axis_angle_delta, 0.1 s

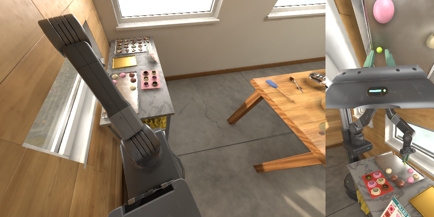R 642 134 48, 0 0 -100, -22 -97 0, 30. Base. Camera -101 -25 692, 52 -21 -83, -37 -93 0

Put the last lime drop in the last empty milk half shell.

position: 0.0 0.0 -1.6; rotation: 0.18 -0.97 -0.16 0.1
base: 0.0 0.0 0.0
